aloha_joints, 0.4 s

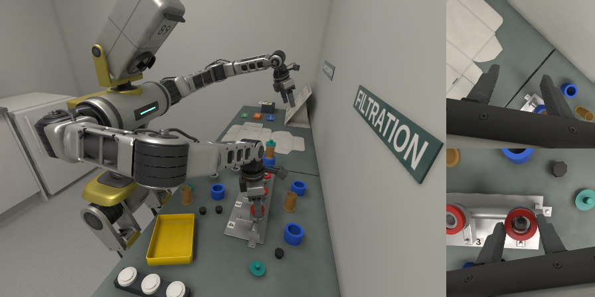R joints 95 14 -110 87 -93 66 59, 485 -11 115, 17 5 -98, 27 -96 0, 45. L joints 117 67 -103 78 -99 85 40, 526 500 329, 36 21 -91, 50 -87 0, 60. Torso joints 418. Base. Camera 534 -532 594, -27 84 -46, 95 31 1
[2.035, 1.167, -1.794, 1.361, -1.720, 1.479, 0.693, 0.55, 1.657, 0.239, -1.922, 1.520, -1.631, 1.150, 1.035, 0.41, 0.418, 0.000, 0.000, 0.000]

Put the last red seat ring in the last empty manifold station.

[2.035, 1.167, -1.794, 1.361, -1.720, 1.479, 0.693, 0.55, 1.643, 0.236, -1.931, 1.513, -1.644, 1.136, 1.038, 0.36, 0.418, 0.000, 0.000, 0.000]
